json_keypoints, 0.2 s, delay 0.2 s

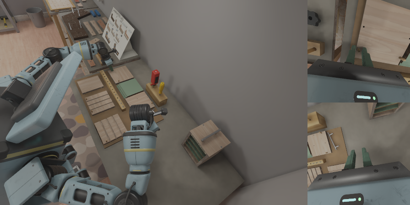R 547 -324 242, 40 -6 -92, -16 -99 0, 20. L 708 367 41, 22 -4 -97, -16 -99 0, 20. Base. Camera 243 -559 944, 46 40 -79, 75 -65 11
{"right": {"points": [499.7, -316.0, 351.9, 550.6, -303.6, 242.0, 544.2, -343.4, 242.0]}, "left": {"points": [682.1, 370.9, 158.3, 705.3, 347.0, 41.3, 711.6, 386.1, 41.3]}, "base": [0.0, 0.0, 0.000]}

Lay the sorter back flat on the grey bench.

{"right": {"points": [498.7, -316.3, 352.3, 549.8, -303.8, 242.6, 543.4, -343.5, 242.5]}, "left": {"points": [682.4, 370.8, 164.8, 705.2, 346.4, 47.8, 711.7, 386.1, 47.7]}, "base": [-0.1, 0.0, 0.000]}
